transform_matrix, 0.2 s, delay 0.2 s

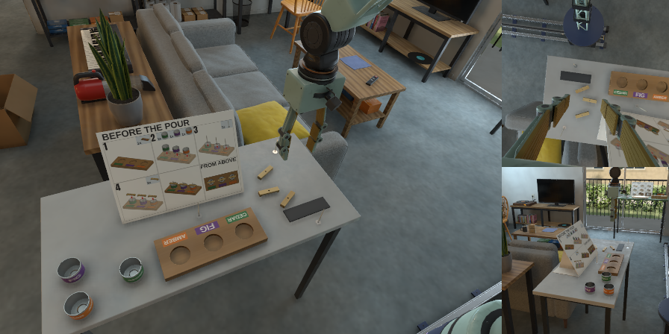R 676 135 277, -1 -2 -100, 0 100 -2, 82. Base. Camera 172 569 872, 59 -33 -73, -41 -91 8
matrix: -1.000 -0.004 -0.005 0.676 -0.004 1.000 -0.019 0.135 0.006 -0.019 -1.000 0.277; gripper: 0.082
base: 0.000 0.000 0.000

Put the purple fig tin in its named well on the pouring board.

matrix: -1.000 -0.006 -0.004 0.675 -0.006 1.000 0.001 0.234 0.004 0.001 -1.000 0.253
